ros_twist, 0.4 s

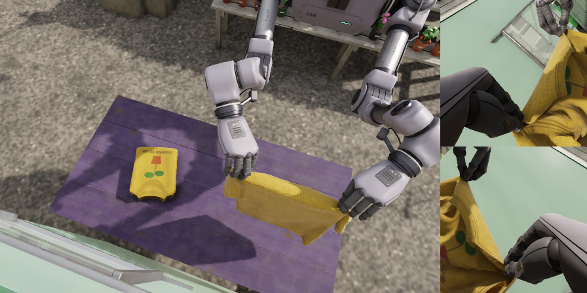R 745 -119 498, 47 13 -87, 63 64 44, 0, tips 14 42 125, 21 53 126, 5 54 125, -11 47 121, -28 48 109. L 743 132 498, 47 -13 -87, -63 64 -44, 0, tips 13 -40 125, 21 -50 126, 5 -53 125, -11 -47 121, -28 -49 109. Base. Camera 974 -103 1138, -39 -13 -91, -33 94 1

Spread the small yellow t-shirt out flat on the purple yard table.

right_twist: {linear: {x: 0.064, y: 0.002, z: -0.008}, angular: {x: 0.05, y: -0.26, z: -0.06}}
right_gripper: {position: 0.001}
right_thumb: {thumb_x: 0.000, thumb_y: 0.000, thumb_z: 0.000}
right_index: {index_x: 0.000, index_y: 0.000, index_z: 0.000}
right_middle: {middle_x: 0.000, middle_y: 0.000, middle_z: 0.000}
right_ring: {ring_x: 0.000, ring_y: 0.000, ring_z: 0.000}
right_little: {little_x: 0.000, little_y: 0.000, little_z: 0.000}
left_twist: {linear: {x: 0.067, y: -0.001, z: -0.010}, angular: {x: -0.05, y: -0.26, z: 0.06}}
left_gripper: {position: 0.000}
left_thumb: {thumb_x: 0.000, thumb_y: 0.000, thumb_z: 0.000}
left_index: {index_x: 0.000, index_y: 0.000, index_z: 0.000}
left_middle: {middle_x: 0.000, middle_y: 0.000, middle_z: 0.000}
left_ring: {ring_x: 0.000, ring_y: 0.000, ring_z: 0.000}
left_little: {little_x: 0.000, little_y: 0.000, little_z: 0.000}
cmd_vel: {linear: {x: 0.000, y: 0.000}, angular: {z: 0.000}}
